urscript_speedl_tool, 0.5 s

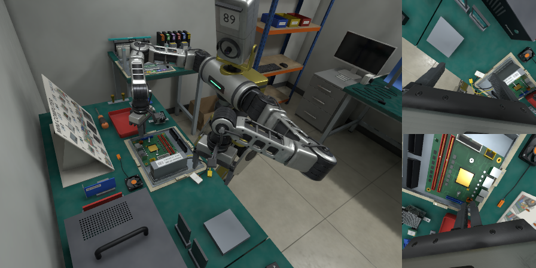R -178 680 772, 0 100 0, -35 0 -94, 8. L 104 557 470, -1 100 0, -88 0 48, 106. Base. Camera 777, 8 64 76, 99 -13 0

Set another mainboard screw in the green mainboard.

speedl(in_tool([0.106, 0.147, -0.004, -0.01, 0.00, -1.36]), a=5) # right
rq_move(255) # right
speedl(in_tool([0.000, 0.000, 0.000, 0.00, 0.00, 0.00]), a=5) # left
rq_move(10) # left
set_base([0.000, 0.000, 0.000])
